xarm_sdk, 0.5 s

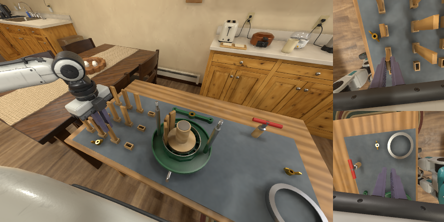R 380 -330 313, 0 0 -100, -93 36 0, 12. L 350 346 128, 0 0 -100, 99 -11 0, 12. Base. Head 17 46. Camera 147 24 520, 67 21 -72, 29 -96 0
right.set_servo_cartesian([379.9, -329.8, 313.4, 179.8, 0.0, -110.8])
right.set_gripper_position(77)
left.set_servo_cartesian([350.0, 345.7, 127.9, -179.9, -0.1, 83.7])
left.set_gripper_position(81)
base.move(0.0, 0.0, 0.0)
head.move(17.1, 45.9)

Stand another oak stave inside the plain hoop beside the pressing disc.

right.set_servo_cartesian([379.7, -330.1, 313.2, 179.8, 0.0, -110.8])
left.set_servo_cartesian([350.0, 345.7, 142.9, -179.9, -0.1, 84.0])
left.set_gripper_position(0)
